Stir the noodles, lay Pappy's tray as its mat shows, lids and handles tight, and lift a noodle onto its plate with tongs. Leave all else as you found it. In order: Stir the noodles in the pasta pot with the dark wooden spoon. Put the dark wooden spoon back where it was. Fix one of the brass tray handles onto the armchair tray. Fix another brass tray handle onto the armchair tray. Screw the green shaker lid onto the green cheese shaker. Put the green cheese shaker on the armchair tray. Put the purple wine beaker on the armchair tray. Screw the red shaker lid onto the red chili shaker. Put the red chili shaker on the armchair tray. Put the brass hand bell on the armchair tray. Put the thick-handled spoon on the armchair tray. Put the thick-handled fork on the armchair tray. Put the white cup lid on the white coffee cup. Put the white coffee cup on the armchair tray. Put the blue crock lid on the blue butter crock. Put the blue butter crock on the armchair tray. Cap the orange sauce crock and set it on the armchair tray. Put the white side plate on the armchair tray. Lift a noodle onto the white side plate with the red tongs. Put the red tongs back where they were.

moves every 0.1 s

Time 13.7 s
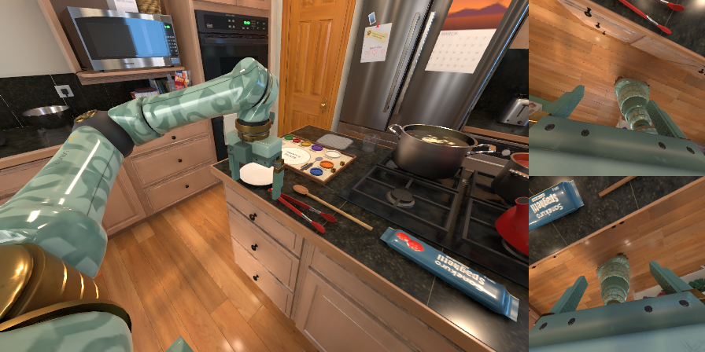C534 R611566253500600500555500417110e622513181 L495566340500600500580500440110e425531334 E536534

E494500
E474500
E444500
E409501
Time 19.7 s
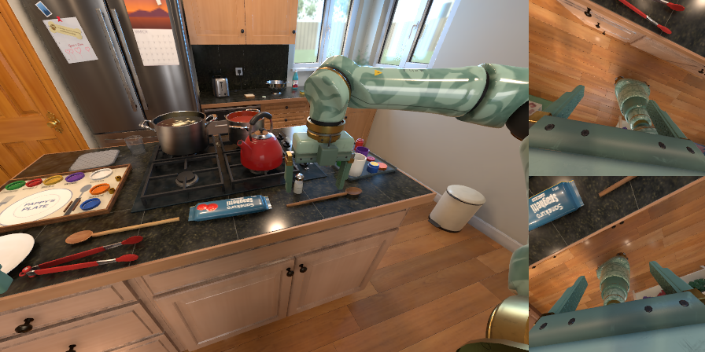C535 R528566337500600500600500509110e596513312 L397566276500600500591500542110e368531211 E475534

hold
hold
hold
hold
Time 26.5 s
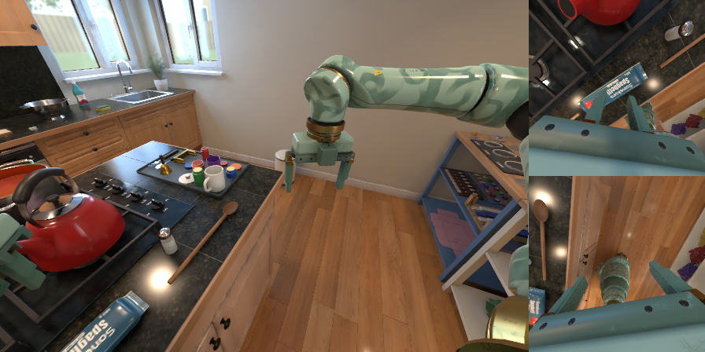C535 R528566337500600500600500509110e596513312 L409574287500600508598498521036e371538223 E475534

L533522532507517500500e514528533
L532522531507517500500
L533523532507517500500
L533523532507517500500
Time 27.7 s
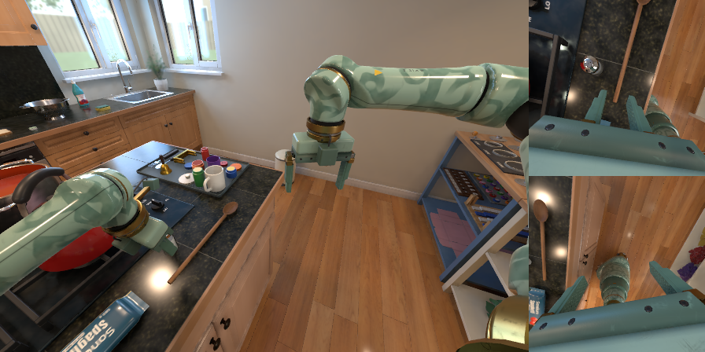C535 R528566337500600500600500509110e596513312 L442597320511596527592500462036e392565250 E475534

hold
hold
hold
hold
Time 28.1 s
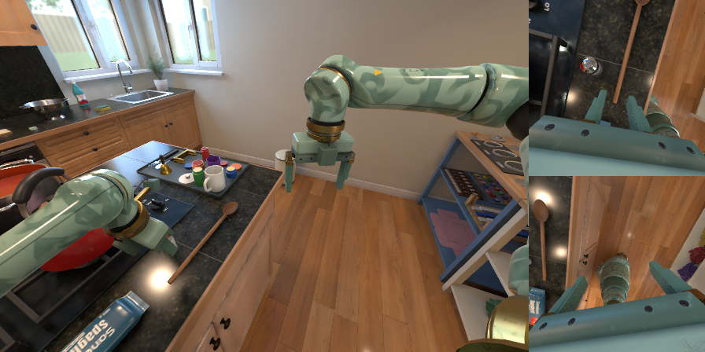C535 R528566337500600500600500509110e596513312 L442597320512595527592500461036e392566250 E475534

hold
L504512499500502500500
L508526498500503500500
L508540498
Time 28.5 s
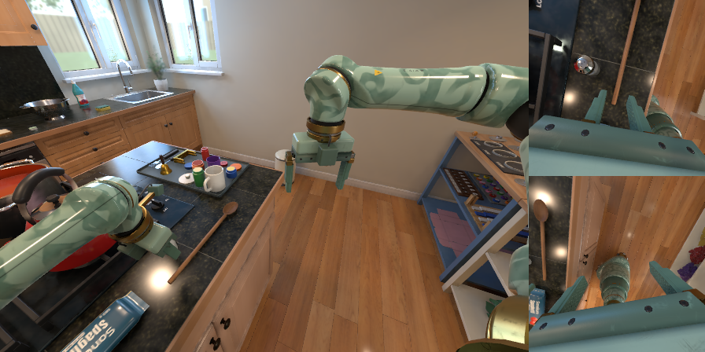C535 R528566337500600500600500509110e596513312 L444602320512596527591500459036e393569250 E475534

L503545499500501500500
L500540499
L500529499
L500520499
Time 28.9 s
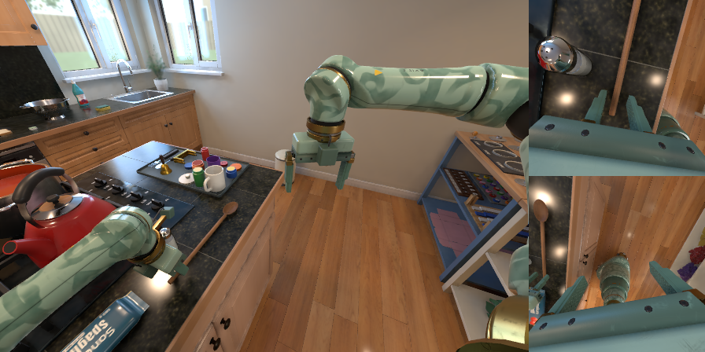C535 R528565337500600500600500509110e596513312 L445617320513596527591500459036e396578246 E475534

L500515499
L500512500
L500512499
L500513499
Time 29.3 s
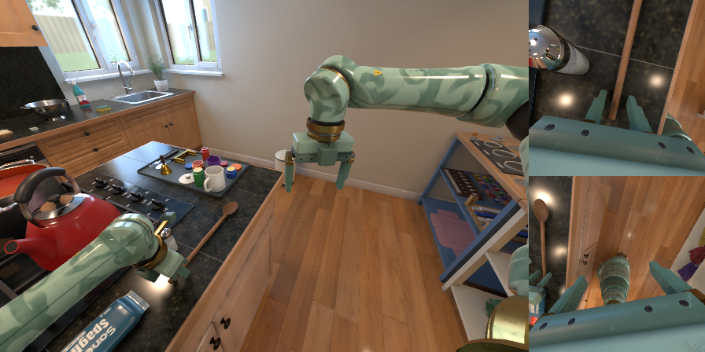C535 R528565337500600500600500509110e596513312 L445622320513595528591500458036e397580246 E475534

L500514499499500501500
L500501501500500500500
hold
hold
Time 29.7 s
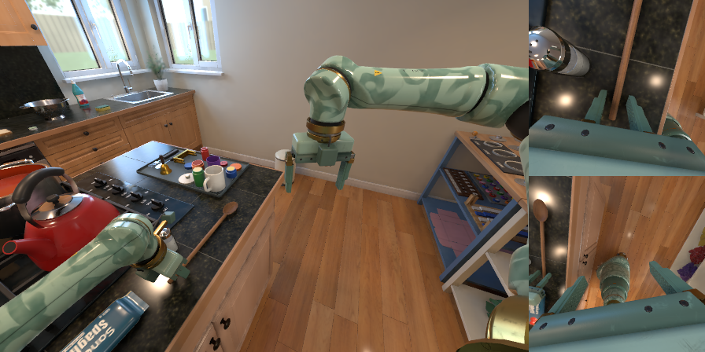C535 R528566337500600500600500509110e596513312 L445621320513595528591499459036e397580245 E475534

L500501500
hold
hold
L500502500
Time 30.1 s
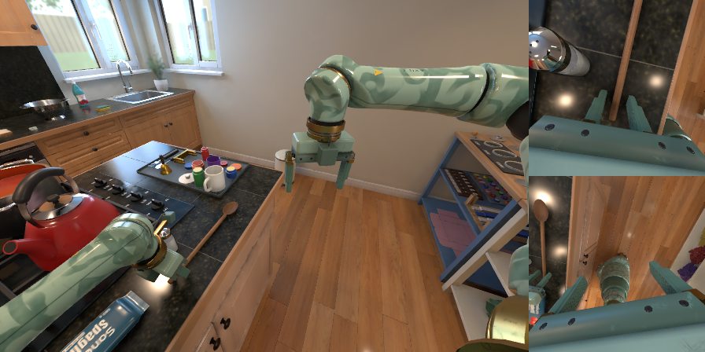C535 R528565337500600500600500509110e596513312 L445621320513595528591499458036e397580245 E475534

L500505500
L500506500
hold
L500507500
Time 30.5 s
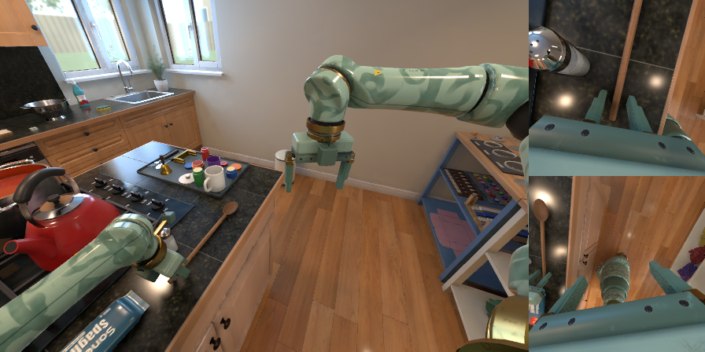C535 R528565337500600500600500509110e596513312 L445621320514595528591499458036e397580245 E475534

hold
hold
L500504499499500501500
L500501499498500501464
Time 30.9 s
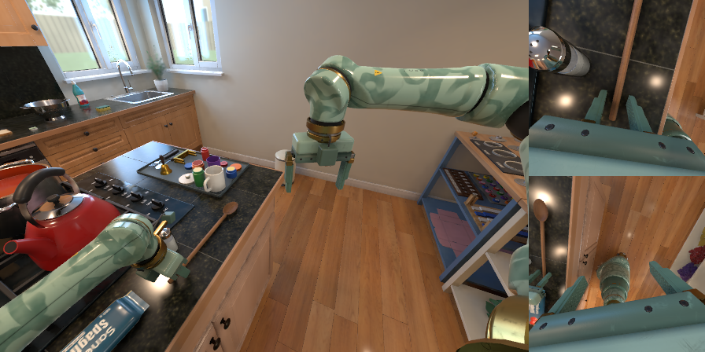C535 R528566337500600500600500509110e596513312 L445621320513595528591500458036e397580245 E475534

hold
hold
hold
hold
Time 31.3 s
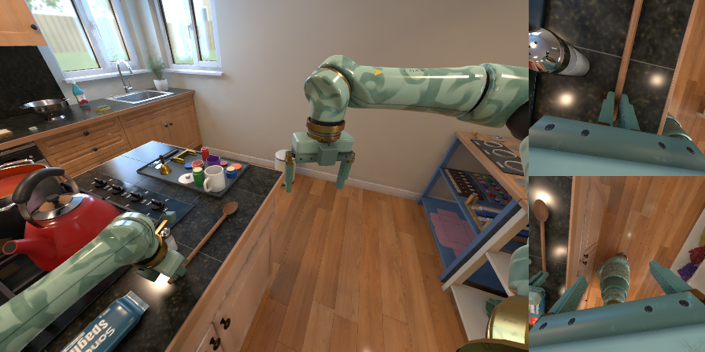C535 R528565337500600500600500509110e596513312 L445621320513596527591500458011e397580246 E475534

hold
hold
hold
hold
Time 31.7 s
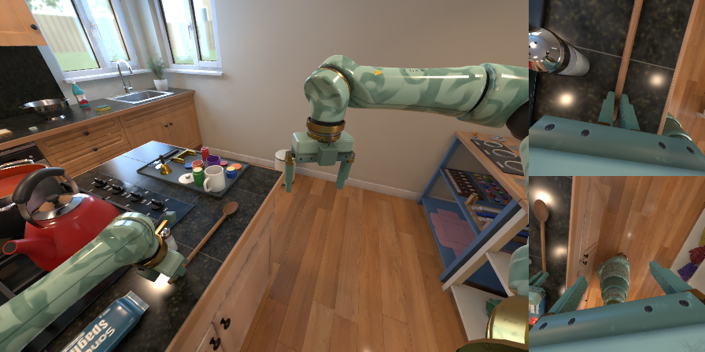C535 R528565337500600500600500509110e596513312 L445621320513596527591500458011e397580246 E475534

hold
hold
hold
hold
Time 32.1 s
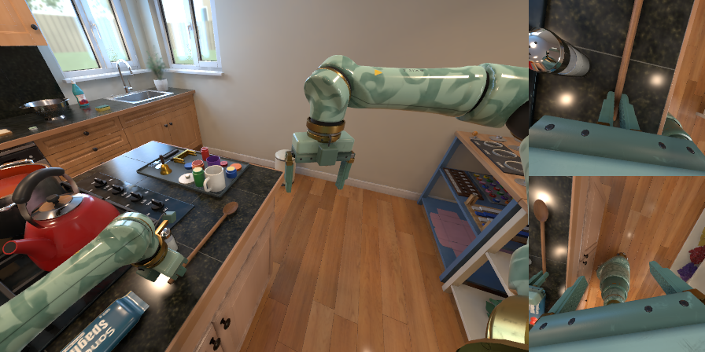C535 R528565337500600500600500509110e596513312 L445621320513596527591500458011e397580246 E475534

hold
hold
hold
hold
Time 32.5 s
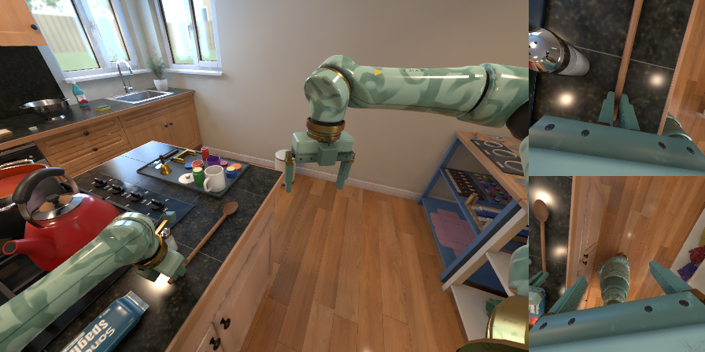C535 R528565337500600500600500509110e596513312 L445621320513596527591500458011e397580246 E475534

hold
hold
hold
hold
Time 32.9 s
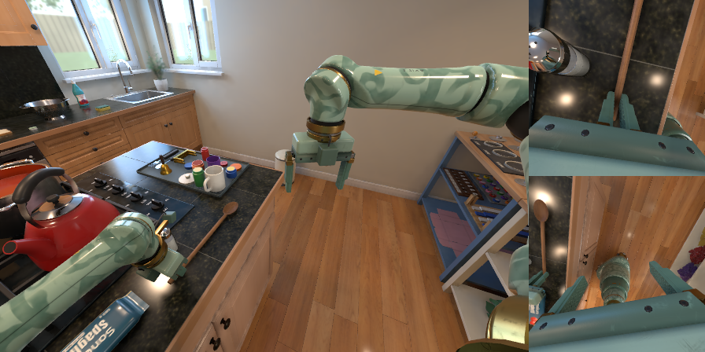C535 R528565337500600500600500509110e596513312 L445621320513596527591500458011e397580246 E475534

hold
hold
hold
hold
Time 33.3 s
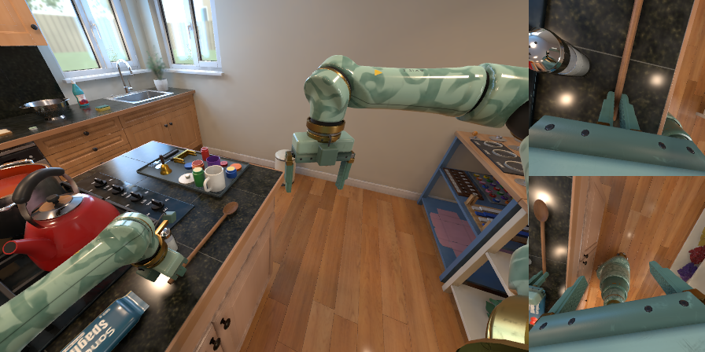C535 R528565337500600500600500509110e596513312 L445621320513596527591500458011e397580246 E475534

hold
hold
hold
hold
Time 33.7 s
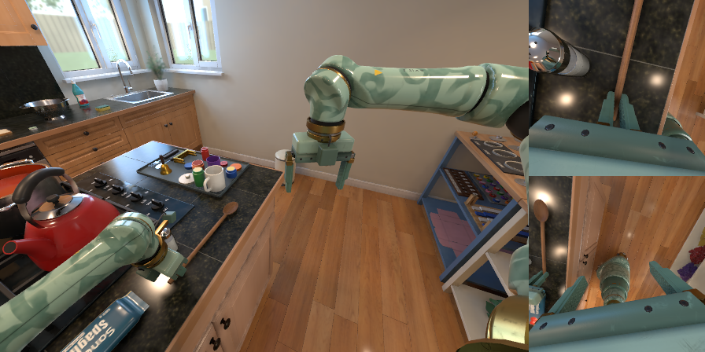C535 R528565337500600500600500509110e596513312 L445621320513596527591500458011e397580246 E475534

hold
hold
hold
hold
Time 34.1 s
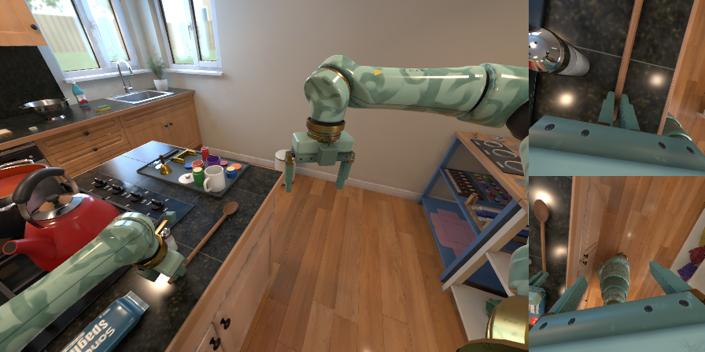C535 R528565337500600500600500509110e596513312 L445621320513596527591500458011e397580246 E475534

hold
hold
hold
hold
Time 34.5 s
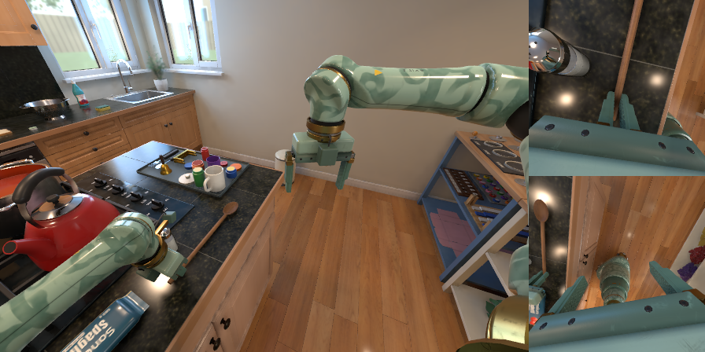C535 R528565337500600500600500509110e596513312 L445621320513596527591500458011e397580246 E475534

hold
hold
hold
hold
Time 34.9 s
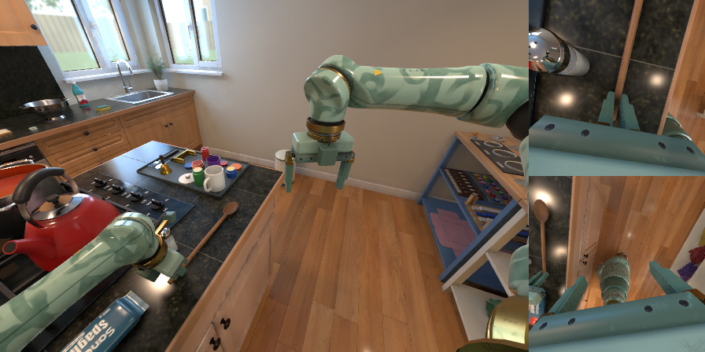C535 R528565337500600500600500509110e596513312 L445621320513596527591500458011e397580246 E475534

hold
hold
hold
hold
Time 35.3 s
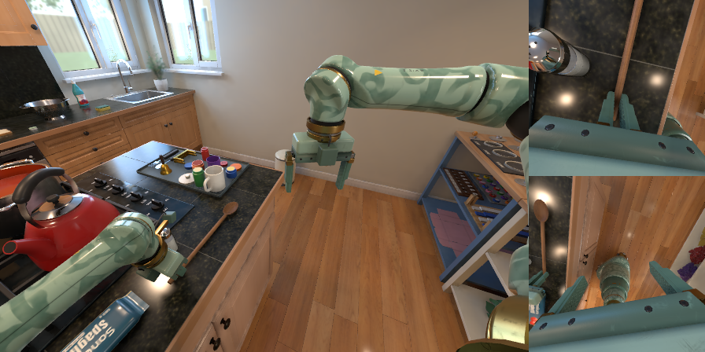C535 R528565337500600500600500509110e596513312 L445621320513596527591500458011e397580246 E475534

hold
hold
hold
hold
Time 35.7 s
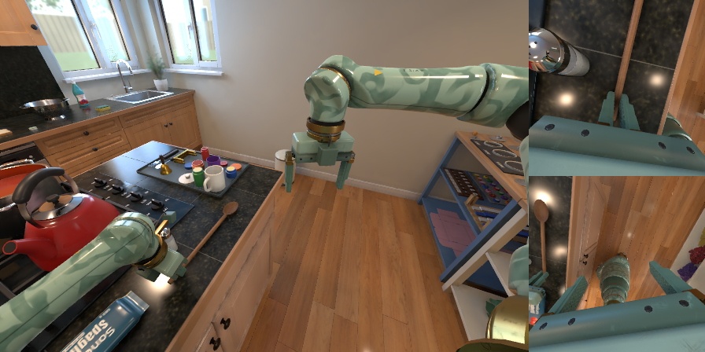C535 R528566337500600500600500509110e596513312 L445621320513596527591500458011e397580246 E475534

hold
hold
hold
E510501
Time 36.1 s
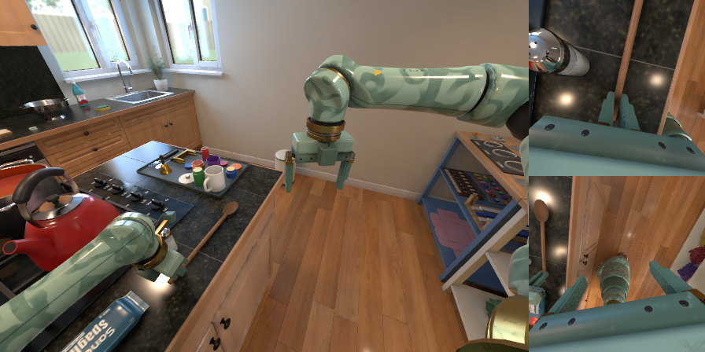C535 R528566337500600500600500509110e596513312 L445621320513596527591500458011e397580246 E475534

E535503
E569506
E602510
E623512
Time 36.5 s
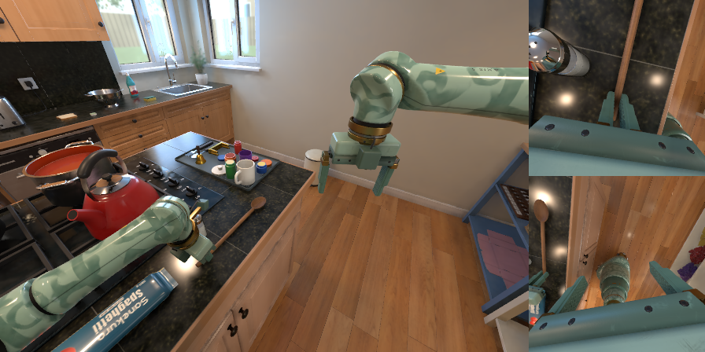C536 R552565328500600500599500487110e613513289 L467621330518596523579500439011e404579268 E488536

E628513
E615512
E587509
hold
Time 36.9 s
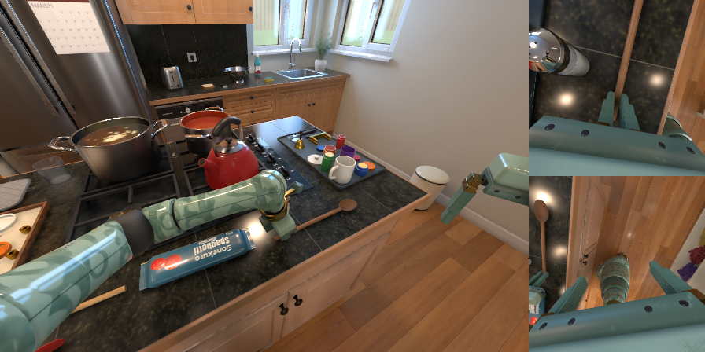C539 R592564295500600500583500445110e629512233 L516620334527596513545500411011e432578306 E514538

hold
hold
hold
hold
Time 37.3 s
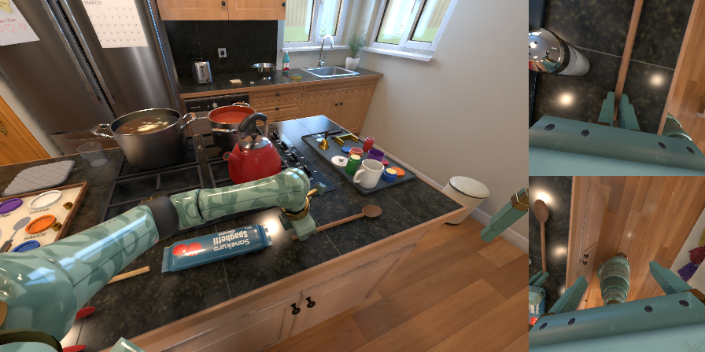C539 R600564284500600500576500435110e629511217 L529619332528596509533500406011e443578314 E521539

hold
hold
hold
hold
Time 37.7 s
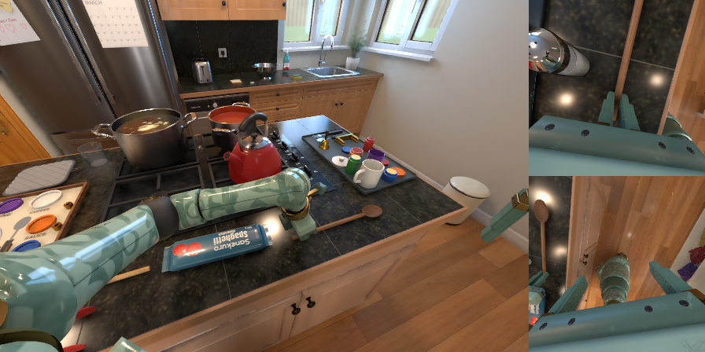C539 R600564284500600500576500435110e629511217 L530619332528596509533500406011e443578314 E521539

hold
hold
hold
hold
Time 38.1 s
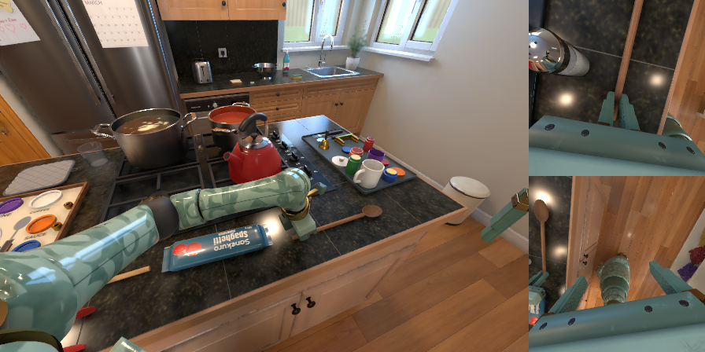C539 R600564284500600500576500435110e629511217 L530619332528596509533500406011e443578314 E521539

hold
hold
hold
hold
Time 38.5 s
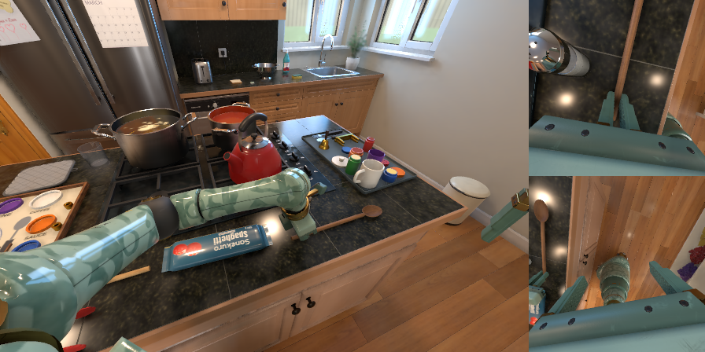C539 R600564284500600500576500435110e629511217 L530619332528596509533500406011e443578314 E521539

hold
hold
hold
hold
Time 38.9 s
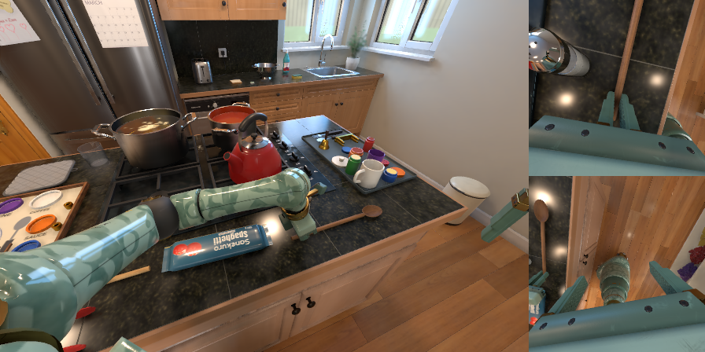C539 R600564284500600500576500435110e629511217 L530619332528596509533500406011e443578314 E521539

hold
hold
hold
hold
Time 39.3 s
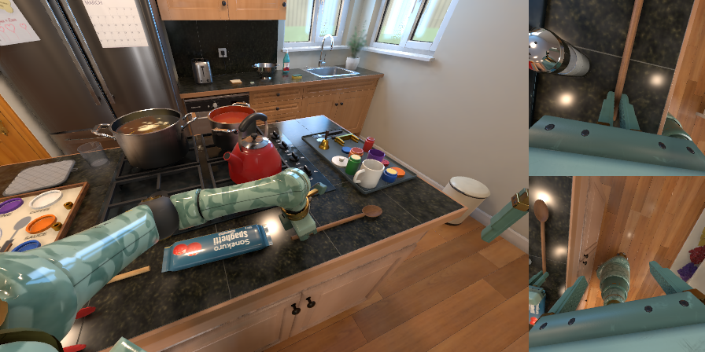C539 R600564284500600500576500435110e629511217 L530619332528596509533500406011e443578314 E521539

hold
hold
hold
L499487500
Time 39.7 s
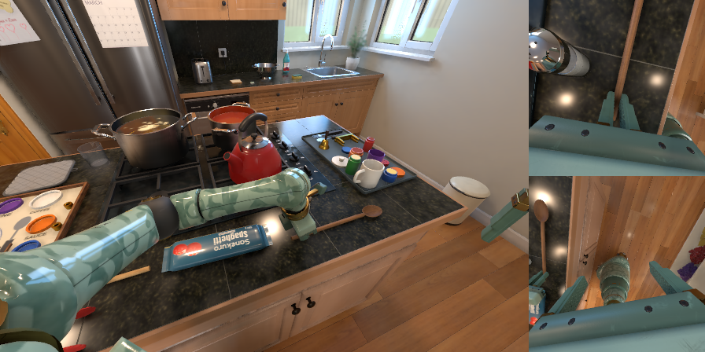C539 R600564284500600500576500435110e629511217 L530619332528596509533500406011e443578314 E521539

L499473500
L500456500501500500500
L499447500
L495443500501501502500
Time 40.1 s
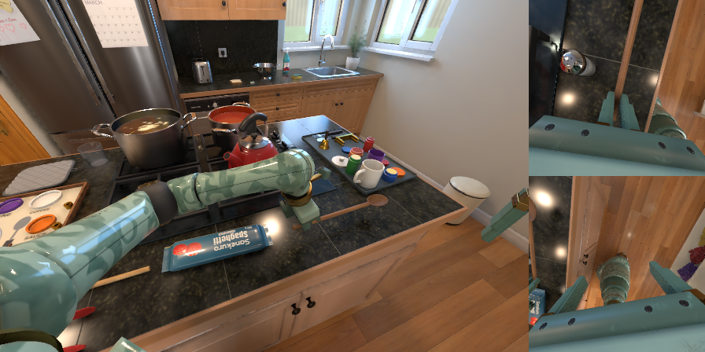C539 R600564284500600500576500435110e629511217 L529604332528596510533501406011e443569319 E521539

L489444500501503505500
L481446500503505508500
L473448501504506510500e493453510
L467451502506508512500e490452507
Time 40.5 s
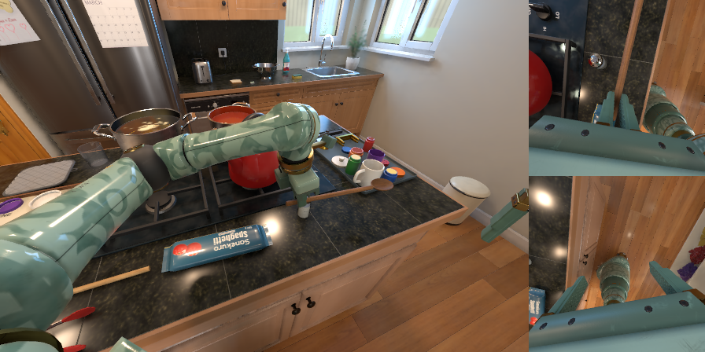C539 R600564284500600500576500435110e629511217 L522582332519597513527508404011e442550324 E521539

L463453502506509514500e488449504
L462454502506510515500e486446500
L461453502506510516500e484445496
Re500499499 L461453502507510516500e483441491
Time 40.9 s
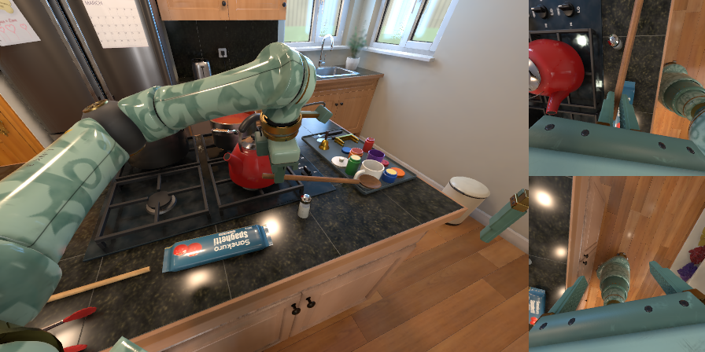C539 R600564284500600500576500435110e629511217 L506564333501598521510521403011e436529325 E521539

L462453502507509515500e482438485
L462453502506509515500e480437478
L461453502506509515500e481439472
L461452502507510515500e480445468
